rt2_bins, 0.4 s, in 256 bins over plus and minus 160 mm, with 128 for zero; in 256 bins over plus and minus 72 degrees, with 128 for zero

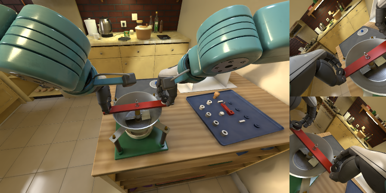R 438 -60 1059, 0 0 -100, 94 33 0, 31, tips 16 24 124, 24 70 126, 7 70 126. L 400 132 1061, 0 -1 -100, -95 -33 0, 31, tips 16 -23 125, 24 -70 125, 6 -70 125. Base. Camera 179 3 1300, 74 2 -67, 3 -100 0

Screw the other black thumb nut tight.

0 129 128 128 127 128 201 171 128 128 128 128 128 128 128 128 128 128 128 128 128 128 202 172 128 128 128 128 128 128 128 128 128 128 128 128
